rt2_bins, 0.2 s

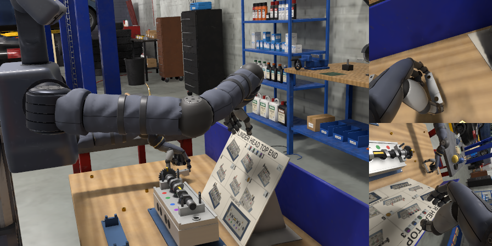R 640 -50 1092, 37 12 -92, -38 92 -4, 44, tips 15 17 124, 21 76 126, 4 76 125, -12 77 122, -27 78 110. L 556 365 835, 6 -33 -94, -98 -17 0, 50, tips 15 -1 124, 15 -88 125, 6 -44 71, -10 -40 63, -21 -40 57. Base. Camera 53 -1274 1452, 30 92 -23, 95 -32 -5

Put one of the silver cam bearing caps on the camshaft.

0 128 128 128 128 128 128 138 128 128 128 128 128 128 128 128 128 128 128 128 128 128 128 125 114 159 128 128 123 162 129 127 128 128 128 127 128 128 126 128 128 127 128 128 128 128 128 128
